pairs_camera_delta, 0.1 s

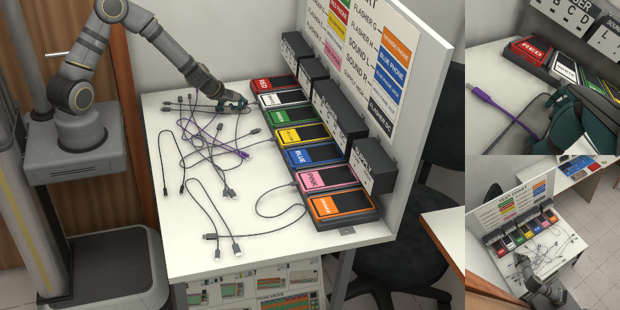R -3 -149 1651, -1 58 81, 100 -6 5, 32, tips 13 9 91, 13 70 92, 6 37 62. Base. Camera 1760, -1 -76 -65

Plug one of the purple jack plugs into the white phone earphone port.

position x=+0 y=-2 z=-1 grip=+1 thumb thumb_x=+0 thumb_y=+0 thumb_z=+0 index index_x=+0 index_y=+1 index_z=+1 | base forward=+0 left=+0 turn_left=+0.0
